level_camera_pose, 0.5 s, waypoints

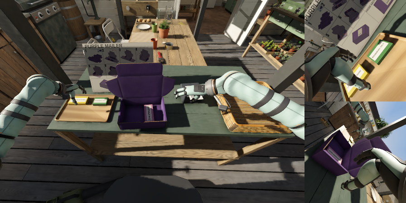R 149 408 348, -21 93 29, -95 -26 14, 64, tips 13 1 104, 18 77 105, 4 78 105. L -404 488 424, 0 100 0, -18 0 -98, 72, tips 13 3 105, 18 -81 106, 3 -81 106. Base. Head 0 45. Camera 579, 0 78 63, 100 0 0
R537602337479593529405474514064t500500500i500500500m500500500 L399622356500600500482500402072t500500500i500500500m500500500 B500500500 E500500

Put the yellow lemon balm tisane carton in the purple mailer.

Ri500501500 L386626366500600500499500400072 E501500
